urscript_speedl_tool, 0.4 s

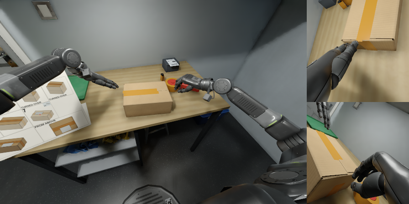R 144 415 496, -42 85 32, -67 -53 52, 6, tips 15 36 124, 21 57 126, 4 57 126, -12 57 122, -27 60 109. L -270 415 445, -15 97 -18, -62 -24 -74, 30, tips 55 -104 75, 27 -144 97, 4 -153 102, -18 -145 97, -40 -123 85. Base. Head -17 43. Camera 550, 1 72 69, 100 -1 0

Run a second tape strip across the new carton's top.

speedl(in_tool([-0.086, 0.000, 0.027, 0.09, -0.03, 0.63]), a=5) # right
rq_move(220) # right
set_thumb([-0.002, -0.010, -0.001]) # right
set_index([0.000, 0.009, 0.000]) # right
set_middle([0.000, 0.009, 0.000]) # right
set_ring([0.000, 0.011, 0.000]) # right
set_little([0.000, 0.007, 0.000]) # right
speedl(in_tool([0.084, -0.073, 0.035, 0.53, -0.04, -0.34]), a=5) # left
rq_move(177) # left
set_thumb([0.000, 0.000, 0.000]) # left
set_index([0.000, 0.000, 0.000]) # left
set_middle([0.000, 0.000, 0.000]) # left
set_ring([0.000, 0.000, 0.000]) # left
set_little([0.000, 0.000, 0.000]) # left
set_base([0.000, 0.000, 0.000])
set_head([0.00, 0.00])
